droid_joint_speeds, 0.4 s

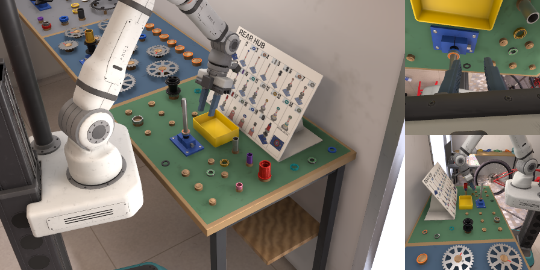R joints -27 32 111 -3 62 -4, 426 175 131, -35 -22 -91, 53 -85 0, 34. Torso joints 536. Camera 106 -1068 1023, 19 77 -61, 97 -26 -3

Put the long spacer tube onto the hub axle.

[0.39, -0.11, 0.27, 0.00, -0.83, -0.38, 0.69, 0.000]
